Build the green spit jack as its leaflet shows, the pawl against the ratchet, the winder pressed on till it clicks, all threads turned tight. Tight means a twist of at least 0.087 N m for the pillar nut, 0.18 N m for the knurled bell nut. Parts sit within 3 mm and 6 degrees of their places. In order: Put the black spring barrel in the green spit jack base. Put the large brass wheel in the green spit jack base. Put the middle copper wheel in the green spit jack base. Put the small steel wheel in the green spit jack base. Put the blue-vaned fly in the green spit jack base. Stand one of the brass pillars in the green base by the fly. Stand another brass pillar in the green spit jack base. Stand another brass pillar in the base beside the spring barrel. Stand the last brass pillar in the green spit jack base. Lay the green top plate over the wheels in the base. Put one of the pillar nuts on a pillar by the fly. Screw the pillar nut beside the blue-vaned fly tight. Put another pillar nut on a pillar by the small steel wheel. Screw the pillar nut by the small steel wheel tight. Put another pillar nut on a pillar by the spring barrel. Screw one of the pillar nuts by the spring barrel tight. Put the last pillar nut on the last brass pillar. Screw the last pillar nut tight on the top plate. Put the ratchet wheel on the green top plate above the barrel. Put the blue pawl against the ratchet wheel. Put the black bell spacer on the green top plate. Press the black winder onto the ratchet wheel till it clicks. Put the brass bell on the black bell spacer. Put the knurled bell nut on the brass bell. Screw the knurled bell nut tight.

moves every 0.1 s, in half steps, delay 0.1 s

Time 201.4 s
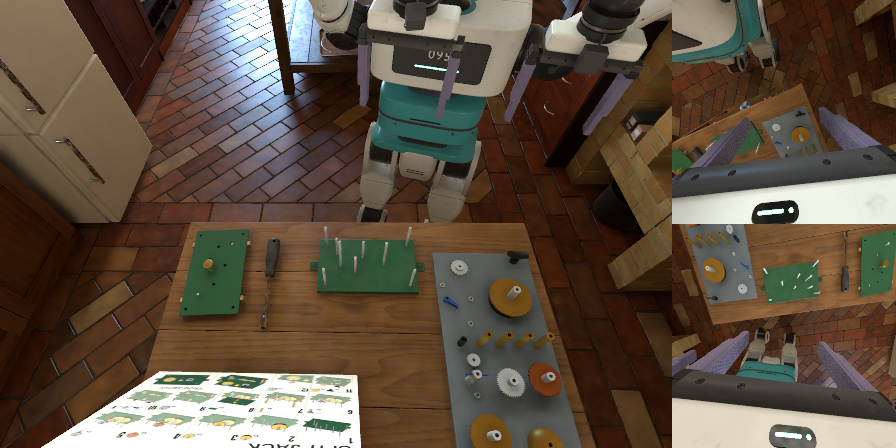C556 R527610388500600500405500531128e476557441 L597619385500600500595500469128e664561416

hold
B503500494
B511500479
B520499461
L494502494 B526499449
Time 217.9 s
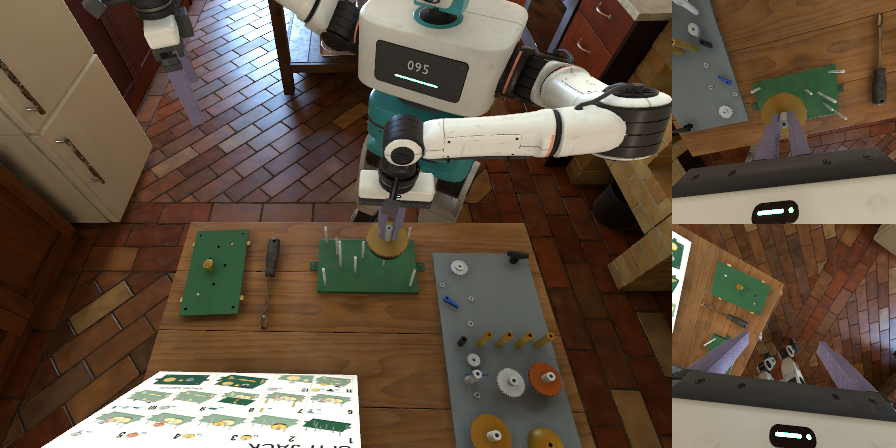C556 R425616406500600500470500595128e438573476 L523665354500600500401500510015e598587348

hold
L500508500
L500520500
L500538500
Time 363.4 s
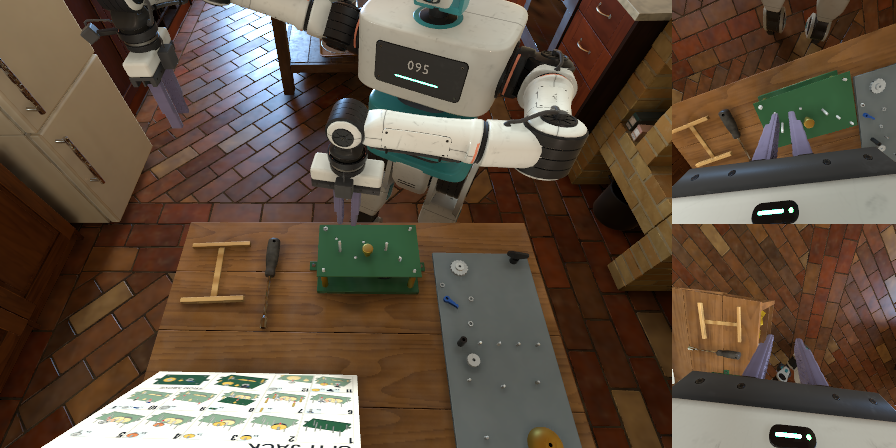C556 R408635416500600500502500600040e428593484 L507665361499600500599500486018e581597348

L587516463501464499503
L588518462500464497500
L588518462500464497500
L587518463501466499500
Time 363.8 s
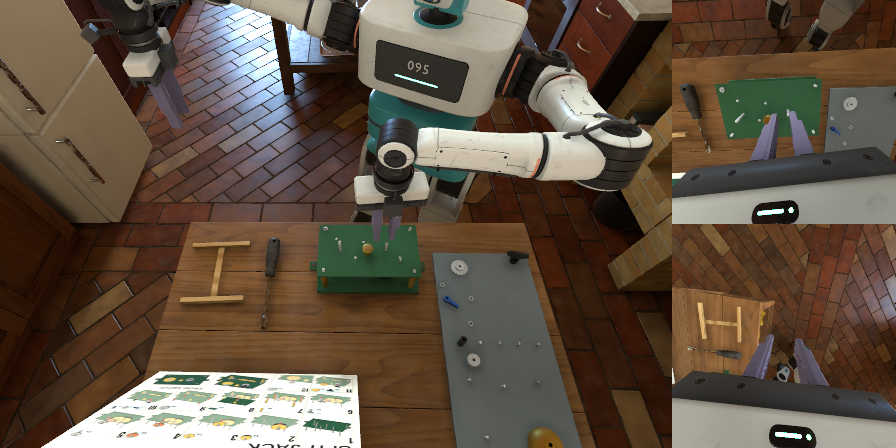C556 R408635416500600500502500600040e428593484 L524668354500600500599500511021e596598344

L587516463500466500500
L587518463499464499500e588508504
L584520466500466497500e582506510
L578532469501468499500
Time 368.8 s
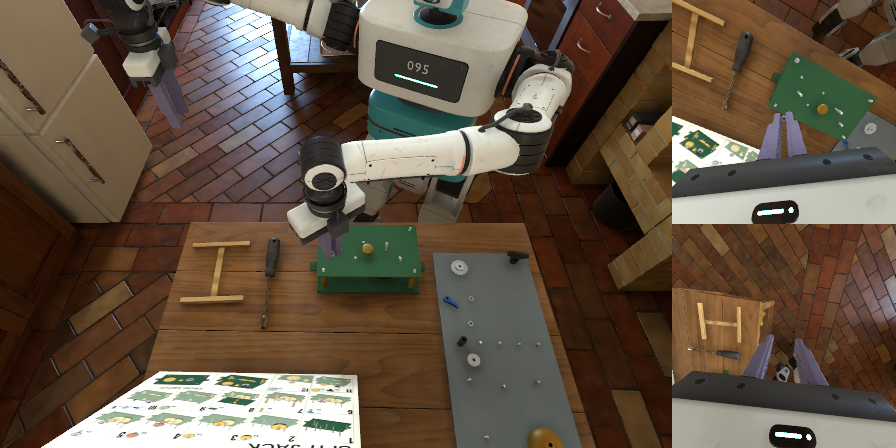C556 R408635416500600500502500600040e428593484 L490667341501600501584499554009e562603356

L493554496
L500534497
L500516497
L500506500
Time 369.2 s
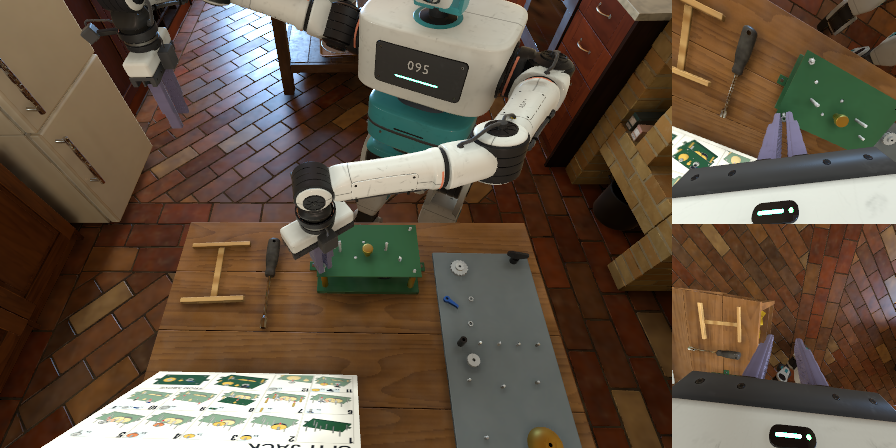C556 R408635416500600500502500600040e428593484 L488676341500600500584500554009e562607355

hold
hold
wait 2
L500502500
L500506500
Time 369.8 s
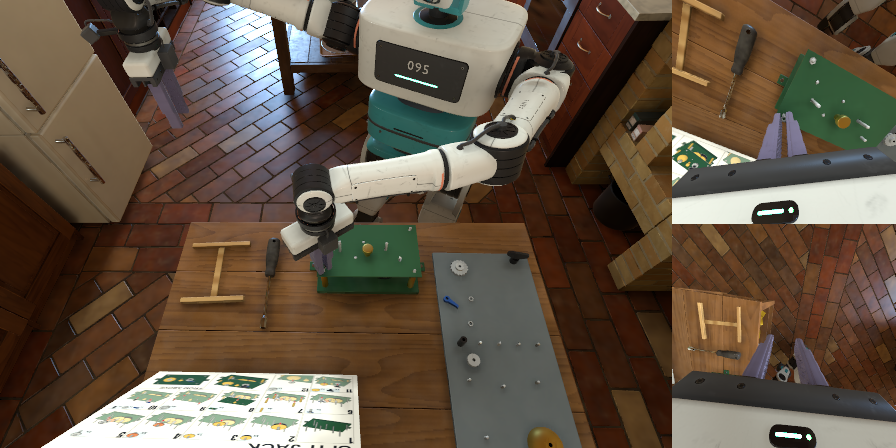C556 R408635416500600500502500600040e428593484 L488677341500600500584500554009e562607355

L500510500
L500510500
L500508500
L500508500
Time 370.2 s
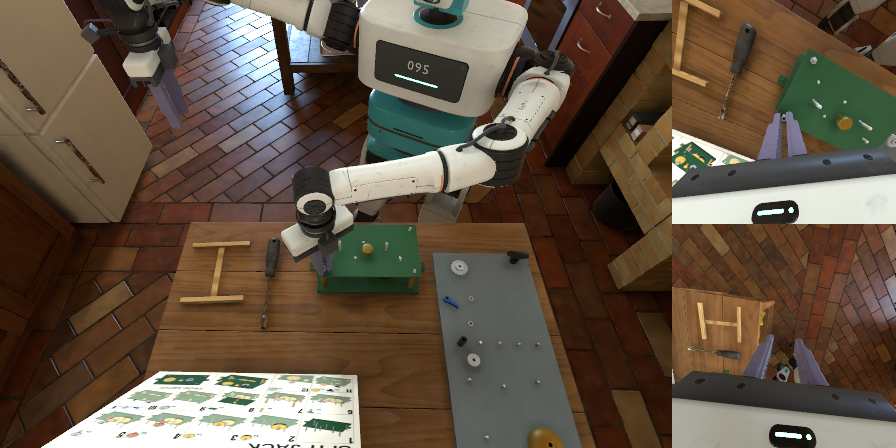C556 R408635416500600500502500600040e428593484 L488679341500600500584500554009e562608355

L500506500
hold
hold
L500502500500540500500
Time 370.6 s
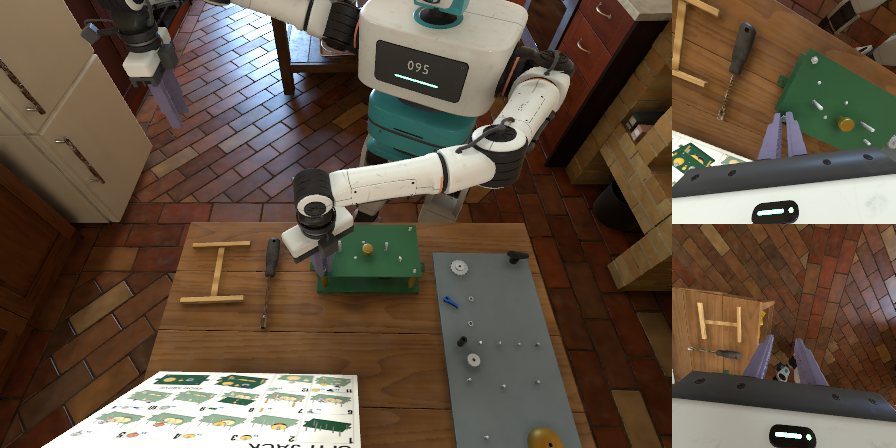C556 R408635416500600500502500600040e428593484 L488679341500600500584500554009e562608355

L500502500500582500500
L500502500500596500500
L500502500500598500500
L500502500500598500500e500498500
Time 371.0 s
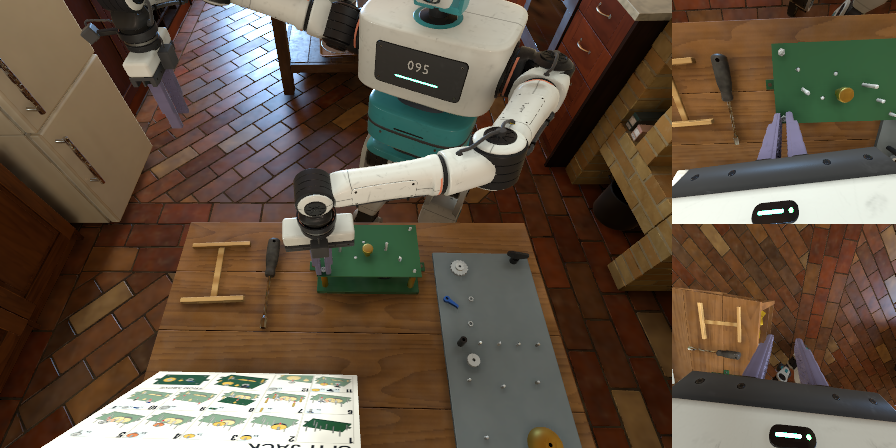C556 R408635416500600500502500600040e428593484 L488679341500600500599500489009e562610355

L500502500500598500500
L500502500500598500500
L500502500500592500510
L500502500500556500509
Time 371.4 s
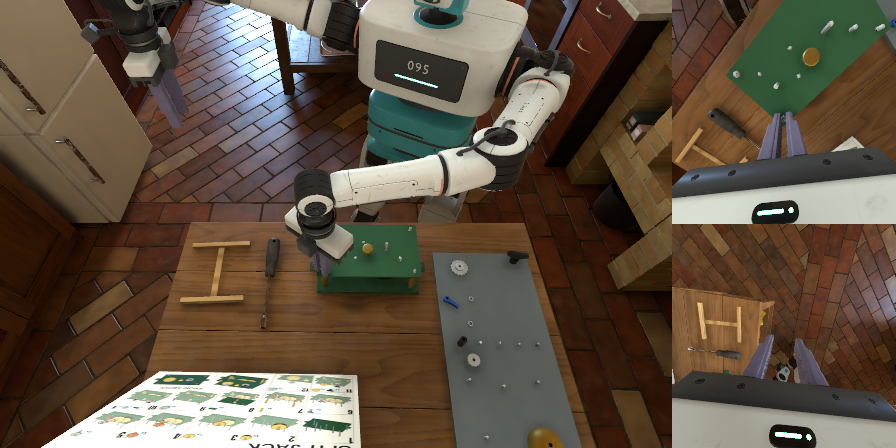C556 R408635416500600500502500600040e428593484 L488680341500600500573500431009e562610355

L500502500500520500500
hold
hold
hold
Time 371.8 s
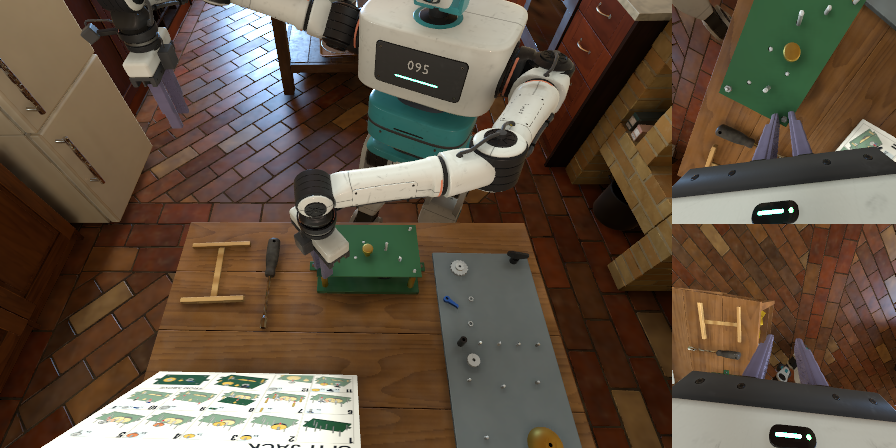C556 R408635416500600500502500600040e428593484 L488680341500600500560500420018e562610354

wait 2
L500498500500454500500
L500498500500410500500
L500498500500396500500
L500498500500396500500
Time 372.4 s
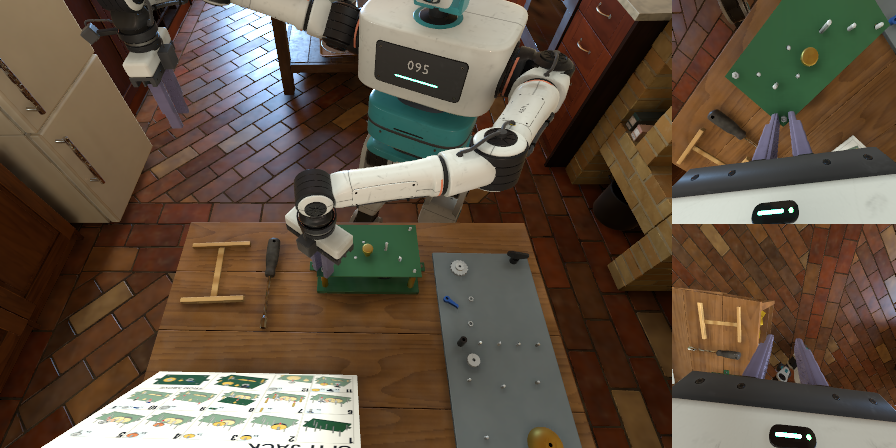C556 R408635416500600500502500600040e428593484 L488680341500600500588500453018e562609355

L500500500500394500500
L500502500500394500500
L500500500500396500500
L500500500500396500500
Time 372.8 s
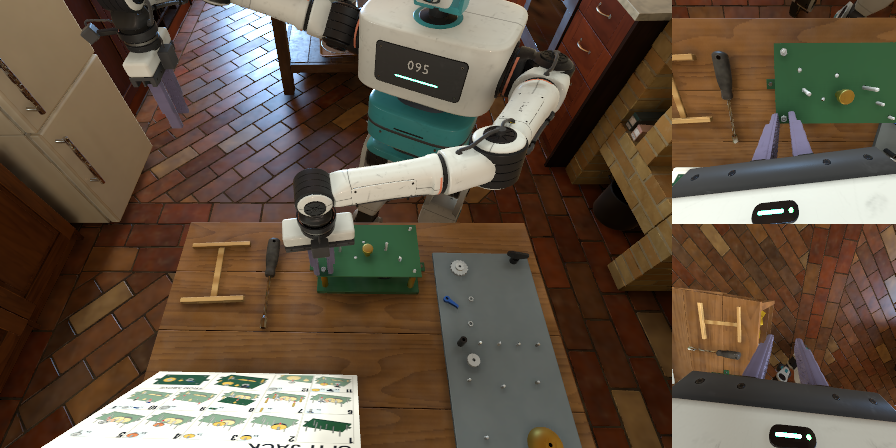C556 R408635416500600500502500600040e428593484 L488680341500600499595500531018e562609355

L500500500501394501500e499488501
L500500500501394501500
L500498500500396500500
L501500501500396500500
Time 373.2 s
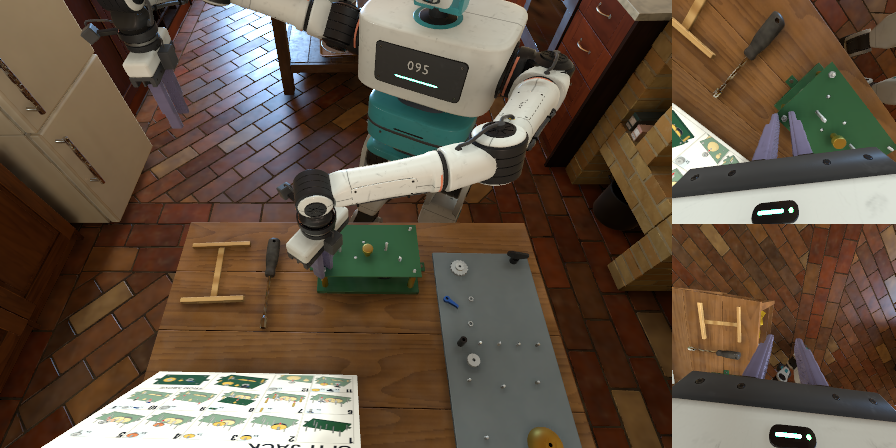C556 R408635416500600500502500600040e428593484 L488679341500600500543500590018e562607355

L499500501500396500500
L500500500500394500500
L500500500500394500500
L500500500500396500500
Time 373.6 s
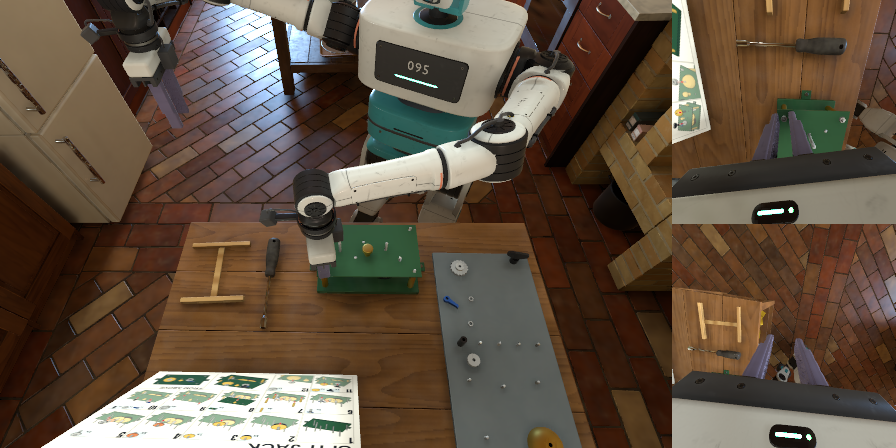C556 R408635416500600500502500600040e428593484 L488679341500600500465500594018e562605356

L500500500500396500500
L500500500500394500500
L500500500500394500500
L500500500500396500500
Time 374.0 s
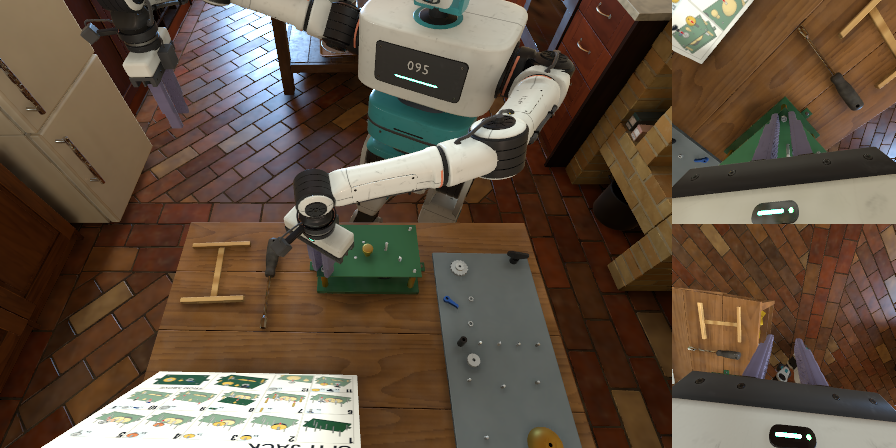C556 R408635416500600500502500600040e428593484 L488679341500600500408500540018e561604356

L500500500500396500500
L500500500500396500500e496482507
L500500500499394499500
L500498500500394500500
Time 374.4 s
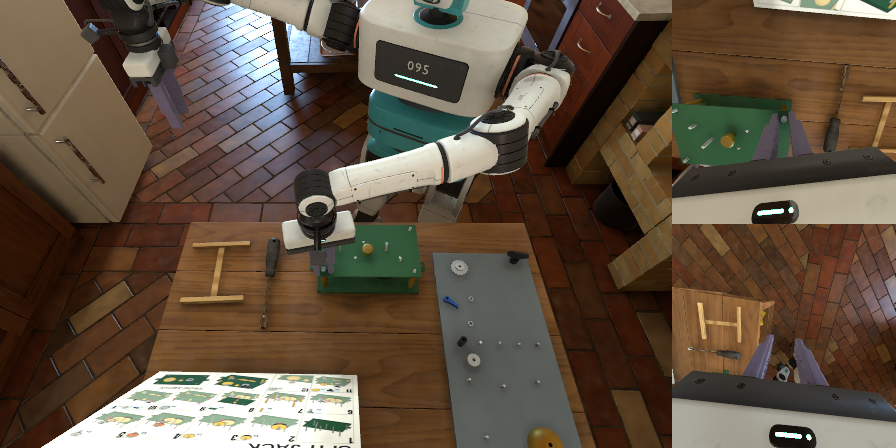C556 R408635416500600500502500600040e428593484 L488680341500600500408500462018e561601358

L500500500500396500500
L501500499501402499482
L500500500500440500500
L500500500500480500500
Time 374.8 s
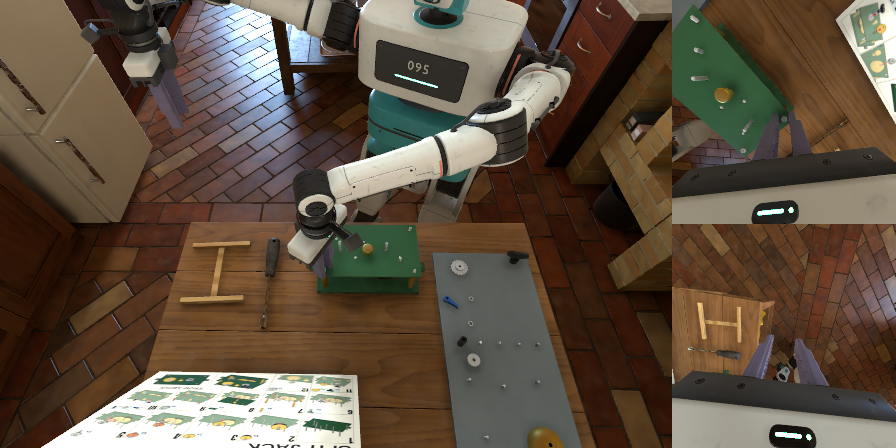C556 R408635416500600500502500600040e428593484 L488679341500600500458500409018e560599358

hold
L500500500500508500500
L500500500500546500500
L500500500500584500500
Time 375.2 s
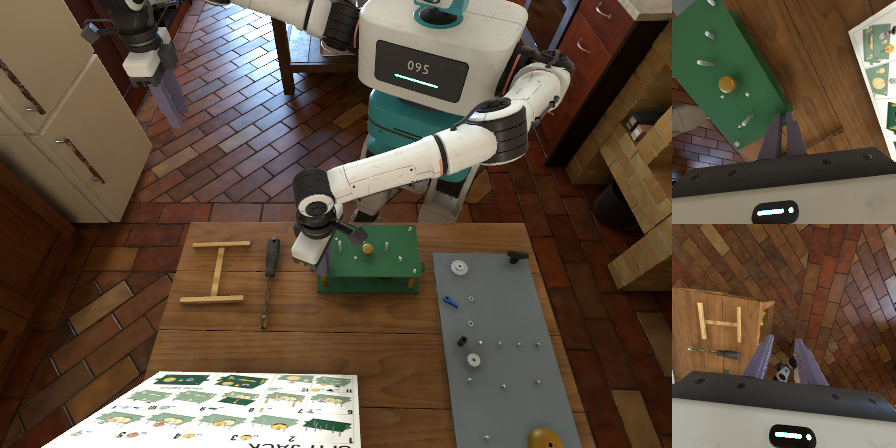C556 R408635416500600500502500600040e428593484 L488679341500600500454500411009e560600358

L500500500500602500500
L500500500500604500500
L500500500500604500500
L500500500500606500500
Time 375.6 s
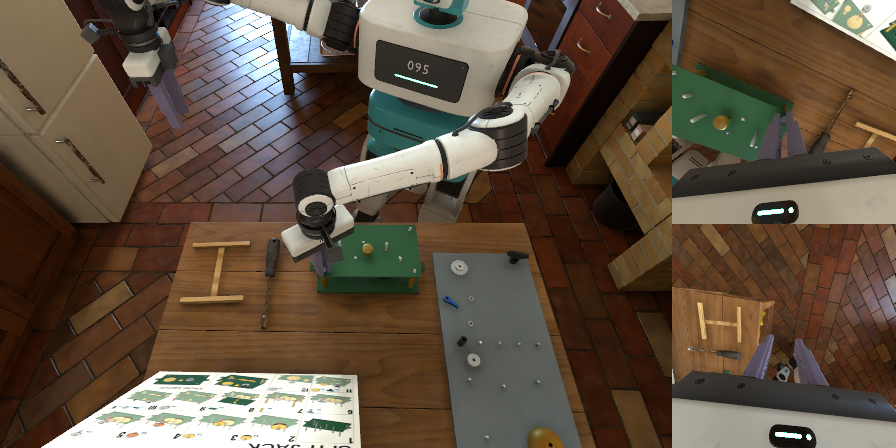C556 R408635416500600500502500600040e428593484 L488680341500600500409500458009e561601357

L500500500500606500500
L500500500500604500500
L500500500500604500500
L501500501500606500500
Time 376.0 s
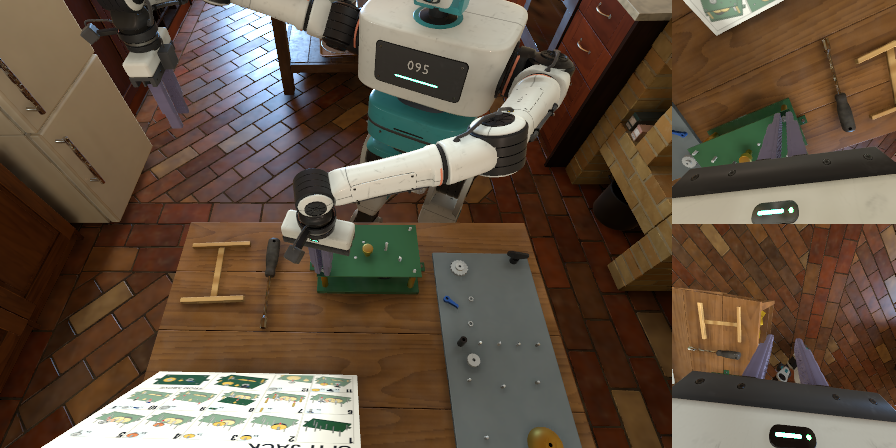C556 R408635416500600500502500600040e428593484 L488680341500600500411500546009e561604356

L501500501500606500500
L501500501501604499500
L500500500501604499500
L500500500500606500500
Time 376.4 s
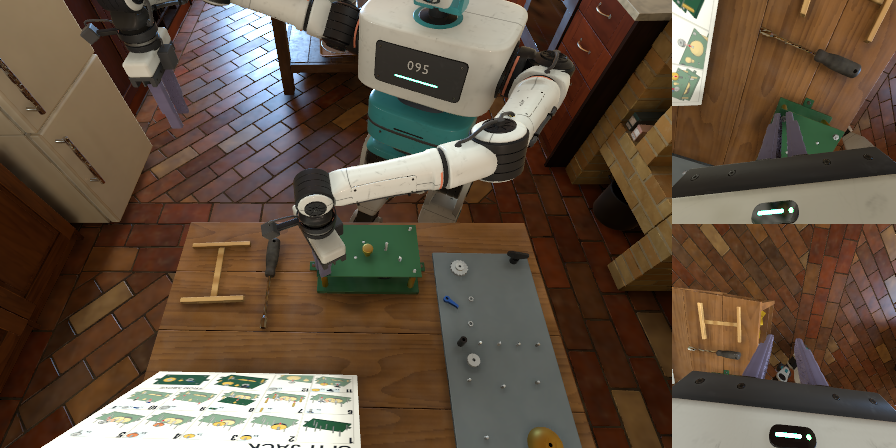C556 R408635416500600500502500600040e428593484 L488680341500600500471500596009e561606356

L501500499500606500500
L501500499500606500500
L501500499500604500500
L501500499500604500500
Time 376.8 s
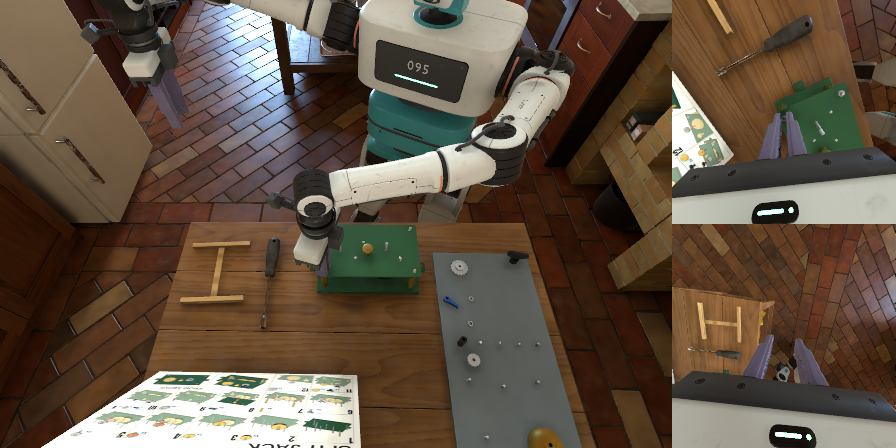C556 R408635416500600500502500600040e428593484 L488680341500600500550500587009e562608355

L501500499500606500500
L501500499500606500500e500498500
L501502499500604500500
L501502499499604499500
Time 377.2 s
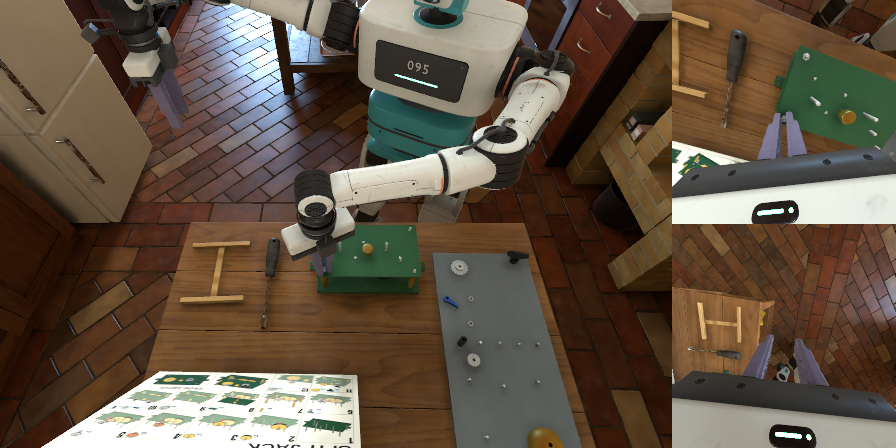C556 R408635416500600500502500600040e428593484 L488680341500600500597500524009e562609355

L501502499499604499500
L501502499500606500500
L501502499500606500500
L500502500500598500510
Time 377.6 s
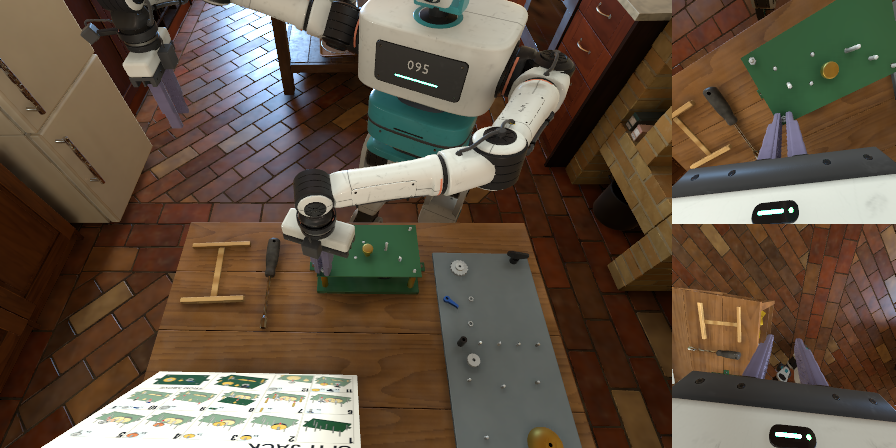C556 R408635416500600500502500600040e428593484 L488680341500600500585500447009e562610354

L500502500500560500509
L500502500500520500500
hold
hold
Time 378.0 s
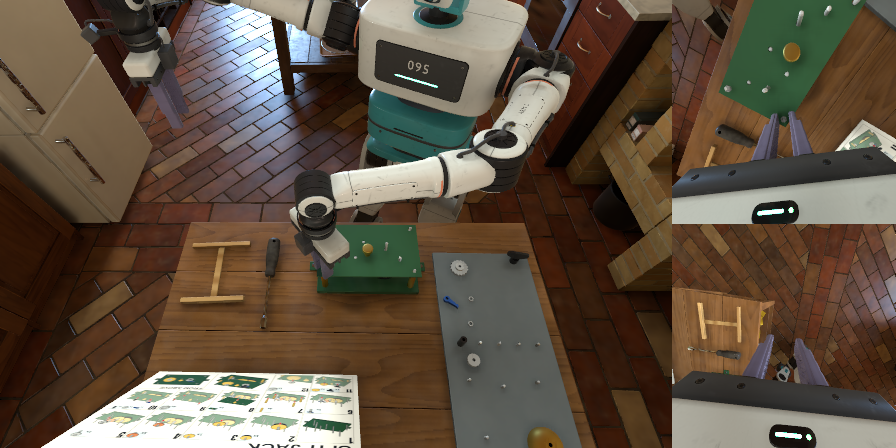C556 R408635416500600500502500600040e428593484 L488680341500600500559500420018e562610354

L500498500
hold
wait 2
L500500500500456500500
L499498501500412500500
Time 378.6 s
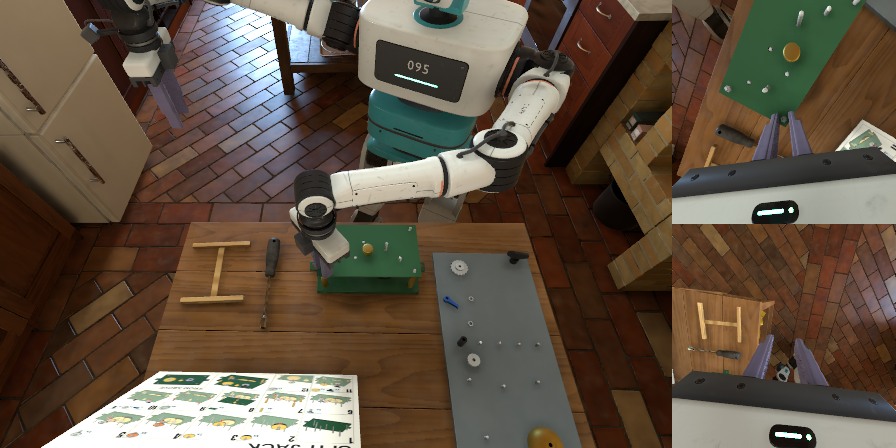C556 R408635416500600500502500600040e428593484 L488680341500600500563500423018e562610354

L499498501500396500500
L500500500500394500500
L500500500500394500500
L499500499500396500500
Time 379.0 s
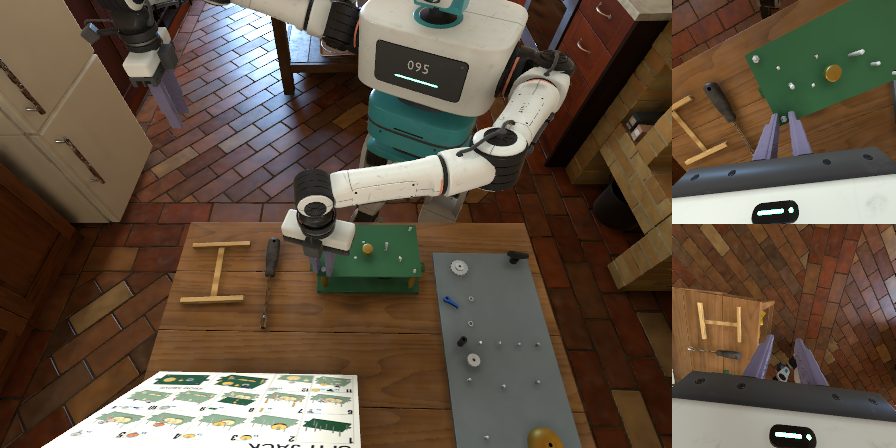C556 R408635416500600500502500600040e428593484 L488680341500600500600500491018e562609355

L500500500500396500500e497488503
L500500500500394500500
L499500501500394500500
L500500500500396500500
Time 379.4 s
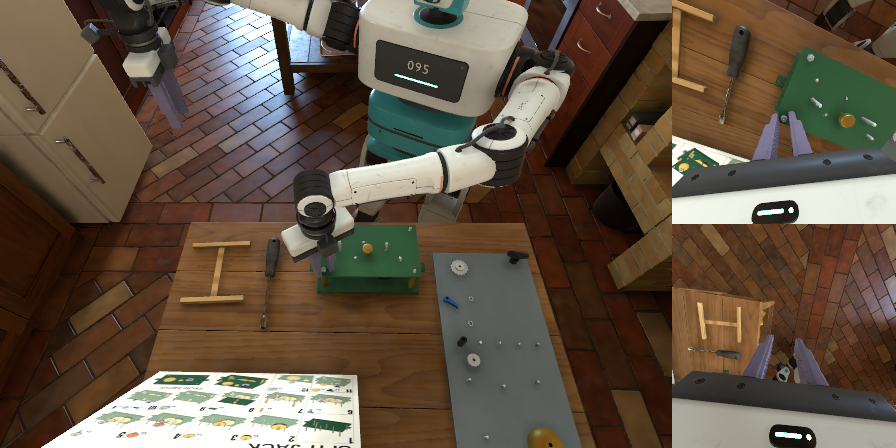C556 R408635416500600500502500600040e428593484 L488680341500600500576500566018e561608355

L500500500500396500500
L500500500500396500500
L500500500500396500500
L500500500500394500500
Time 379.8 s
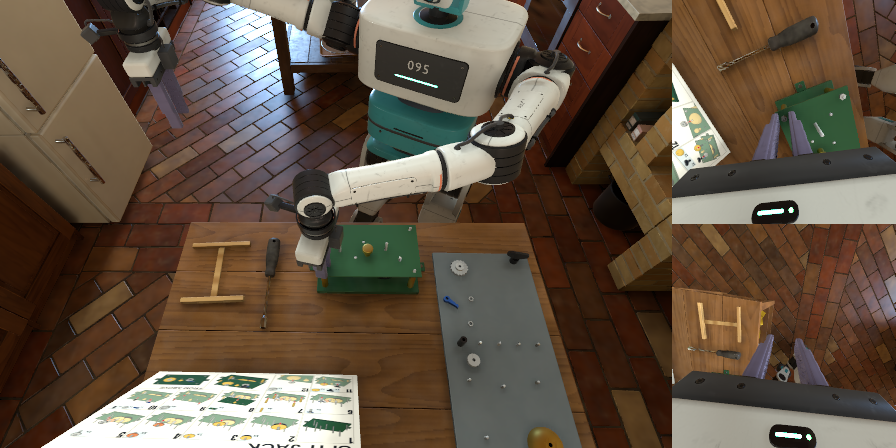C556 R408635416500600500502500600040e428593484 L488680341500600500506500600018e561607356

L500500500500394500500
L500500500500396500500
L500500500500396500500
L500500500500394500500
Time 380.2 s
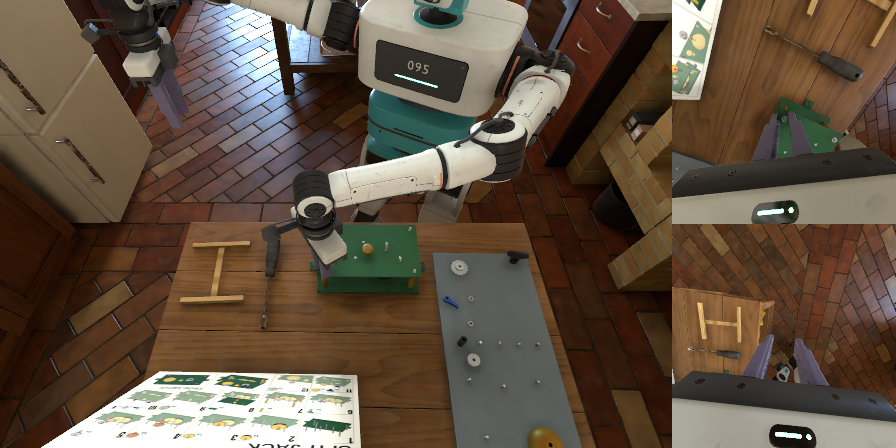C556 R408635416500600500502500600040e428593484 L488680341500600500432500573018e561605356

L500500500499394499500e498484507
L500500500499396499500
L500498500500396500500
L500498500500394500500
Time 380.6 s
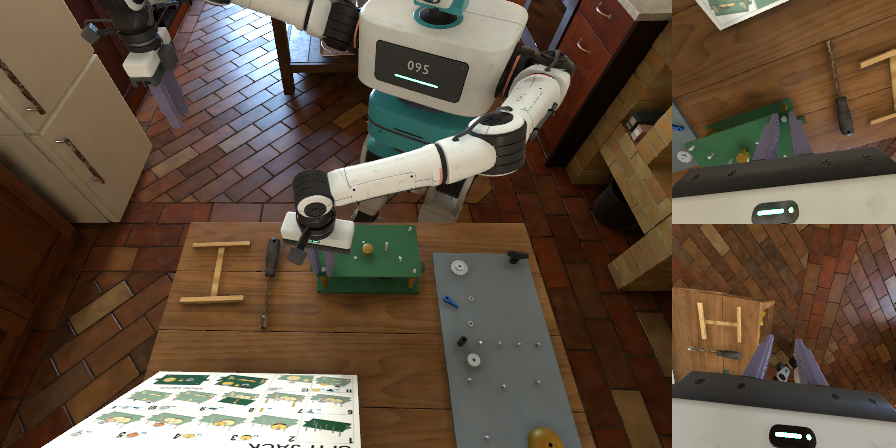C556 R408635416500600500502500600040e428593484 L488680341500600500400500502018e561603357

L500500500500394500500
L500502500500396500500
L501500501500396500500
L500500500500402500482
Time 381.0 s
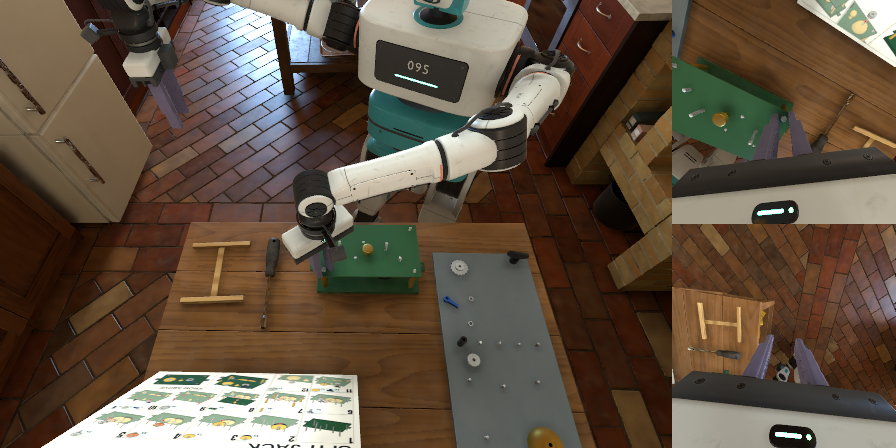C556 R408635416500600500502500600040e428593484 L488680341500600500430500429018e561601357

L499500501500440500500
L500500500
L500500500500498500500
L500500500500506500500
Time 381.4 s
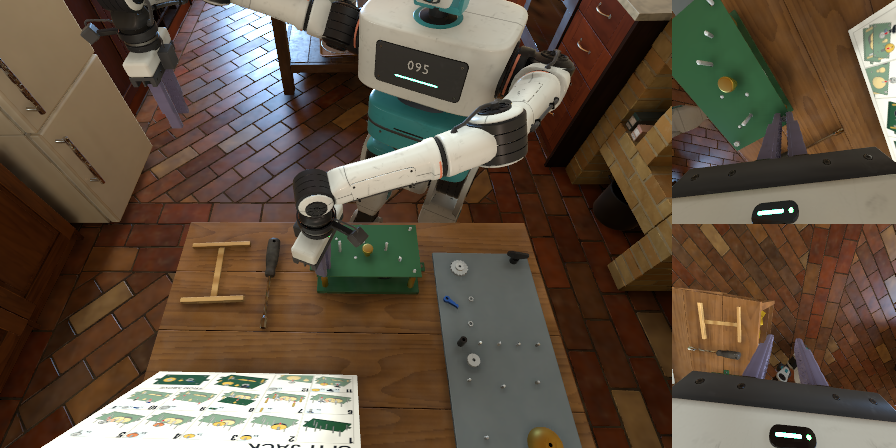C556 R408635416500600500502500600040e428593484 L488680341500600500460500408009e560600358

L500500500500544500500
L500500500500586500500
L500500500500602500500
L500500500500604500500
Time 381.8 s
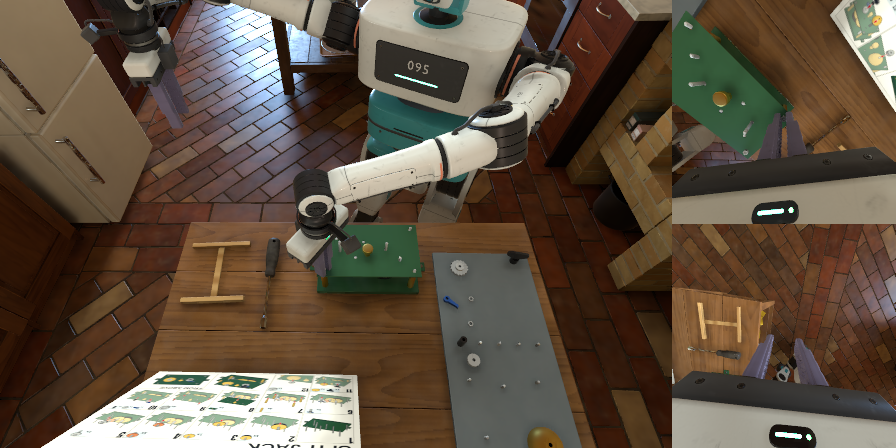C556 R408635416500600500502500600040e428593484 L488680341500600500425500434009e561602357

L500500500500604500500
L500500500500606500500
L500500500500606500500
L500500500500604500500
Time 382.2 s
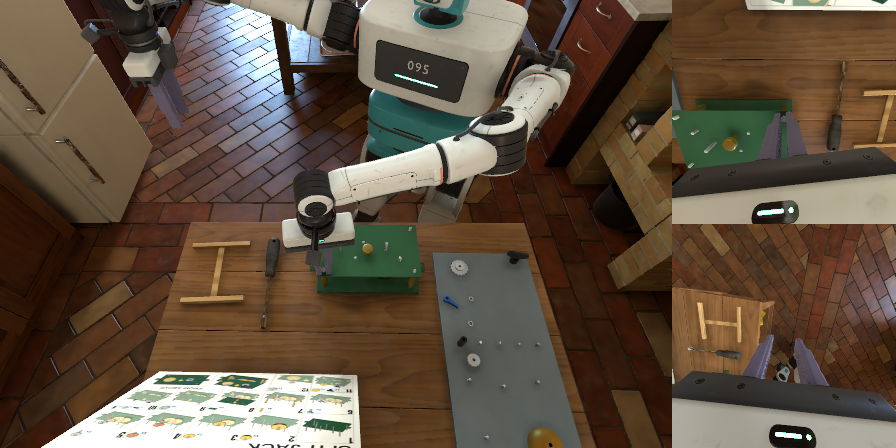C556 R408635416500600500502500600040e428593484 L488680341500600500400500508009e561604356

L500500500500604500500
L500500500500606500500
L500500500500606500500
L500500500500604500500e500500500
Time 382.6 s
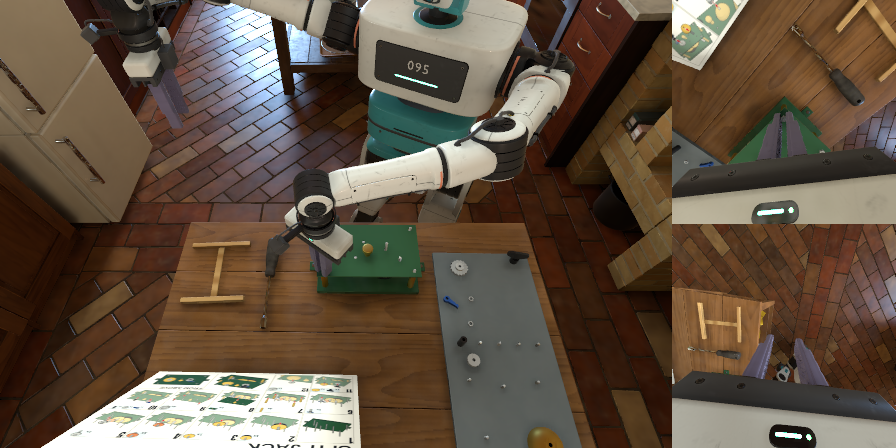C556 R408635416500600500502500600040e428593484 L488680341500600500437500578009e562606356

L500500500500604500500
L500500500500606500500
L500500500500606500500
L500500500500604500500
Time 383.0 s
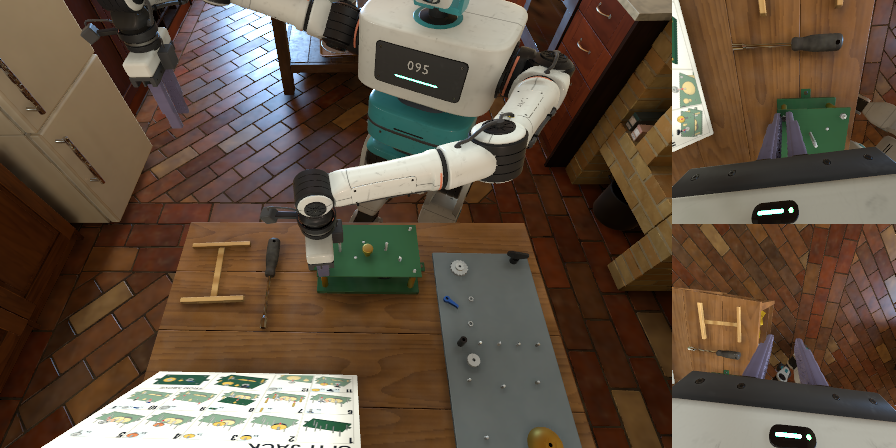C556 R408635416500600500502500600040e428593484 L488680341500600500512500599009e562607355

L500500500500604500500
L500500500500606500500
L500500500500606500500
L500500500500604500500
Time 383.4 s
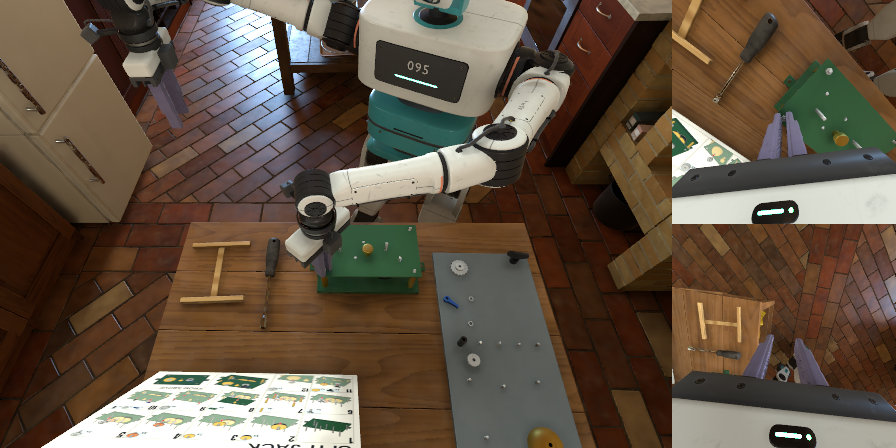C556 R408635416500600500502500600040e428593484 L488680341500600500580500560009e562608355

L500500500501604499500
L500500500501606499500
L500500500500606500500
L500500500500604500500
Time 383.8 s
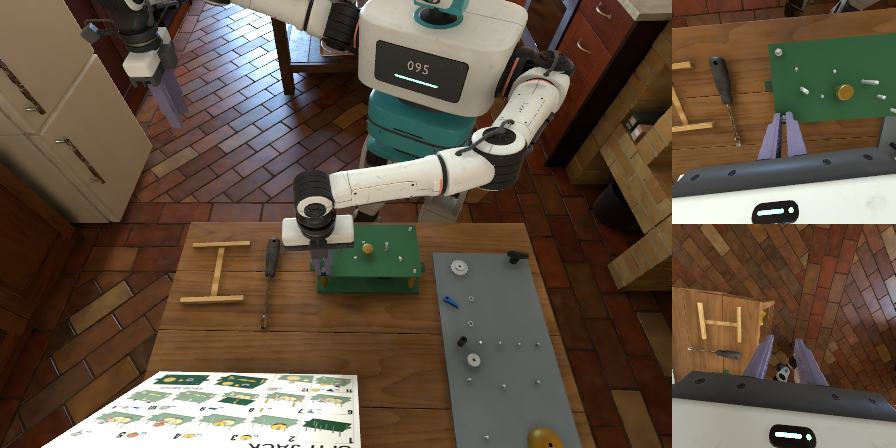C556 R408635416500600500502500600040e428593484 L488680341500600500599500484009e562610355

L500500500500604500500
L500500500500598500510
L500500500500562500509
hold
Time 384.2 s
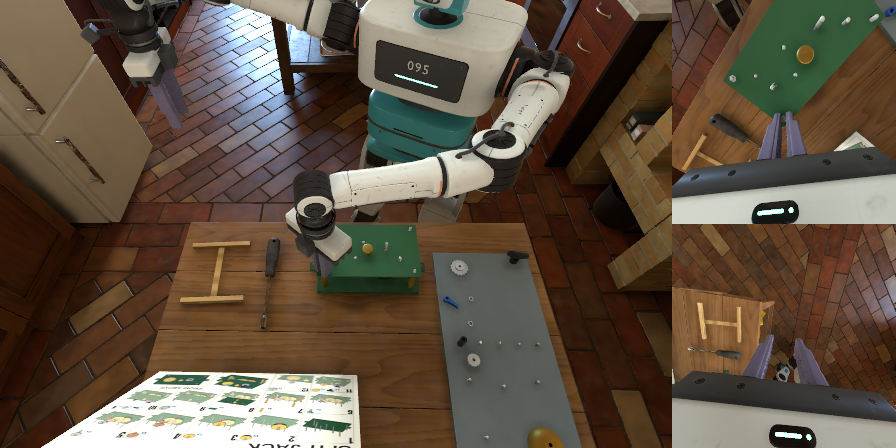C556 R408635416500600500502500600040e428593484 L488680341500600500562500422009e562611355

hold
L500500500500500500500
hold
hold
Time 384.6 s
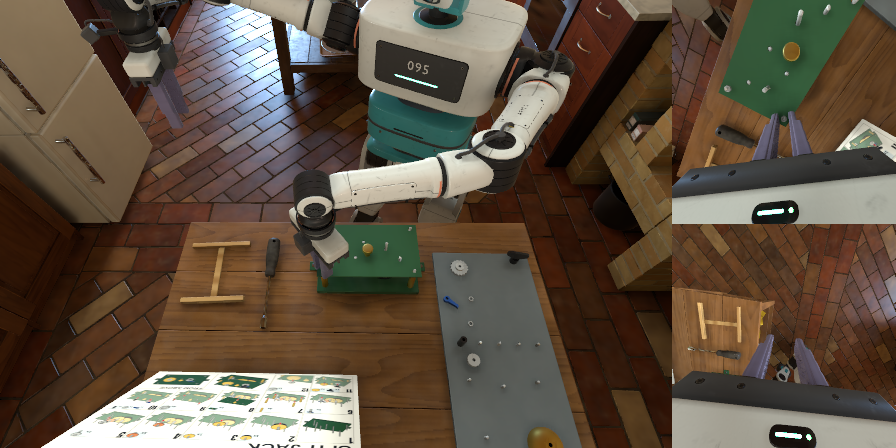C556 R408635416500600500502500600040e428593484 L488680341500600500559500419018e562611355

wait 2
L500500500500456500500
L500500500500410500500e501488501
L501500501500396500500
L500498500500396500500
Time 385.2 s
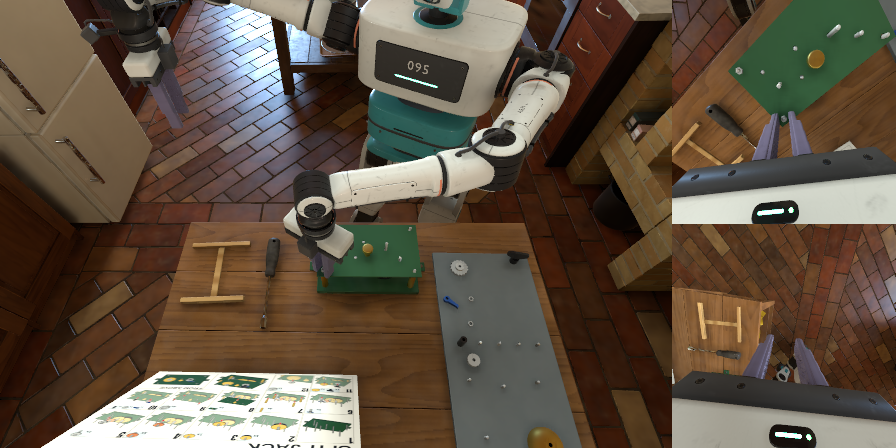C556 R408635416500600500502500600040e428593484 L488680341500600500592500461018e562609355

L500500500500394500500
L500500500500394500500
L500500500500396500500
L500500500500396500500
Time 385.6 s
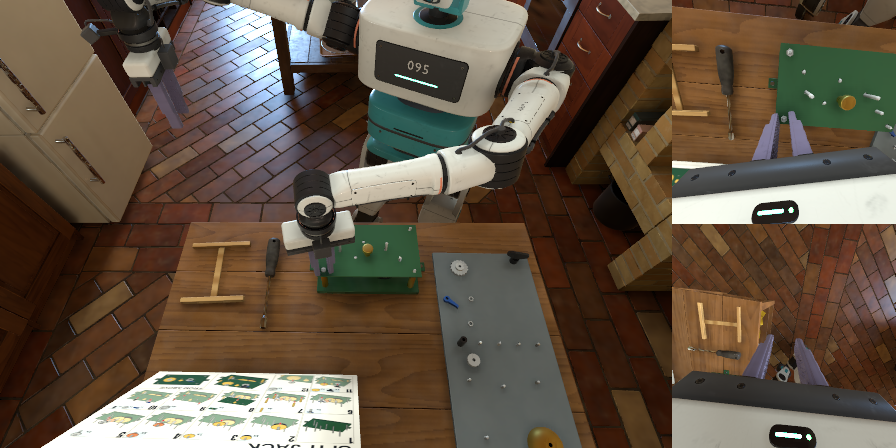C556 R408635416500600500502500600040e428593484 L488680341500600500592500539018e562608355

L500500500500394500500
L500500500500394500500
L500500500500396500500
L500500500500396500500
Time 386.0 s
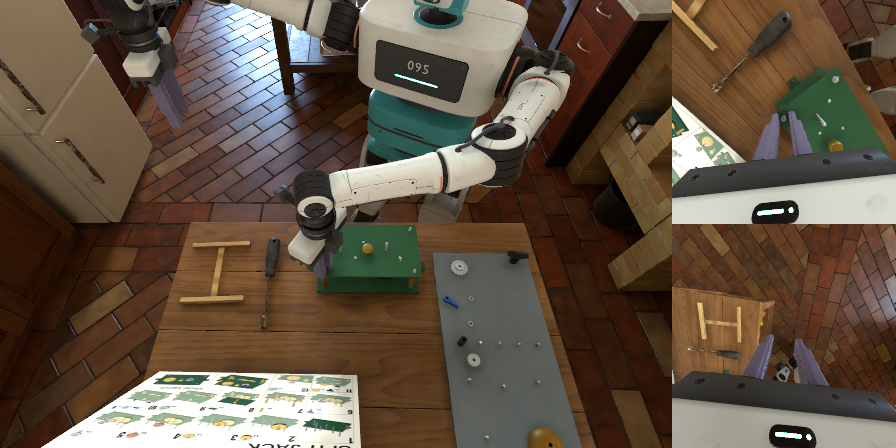C556 R408635416500600500502500600040e428593484 L488680341500600500535500594018e562608355

L500500500500394500500
L500500500500394500500
L499500501500396500500
L499500501500396500500e499486504
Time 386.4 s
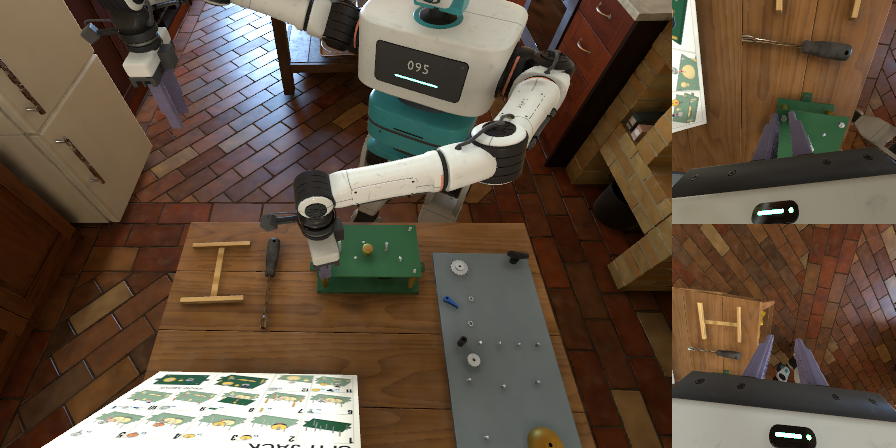C556 R408635416500600500502500600040e428593484 L488680341500600501457499590018e562606355

L500500500499396499500
L500498500499394499500
L500500500500394500500
L501500499500396500500
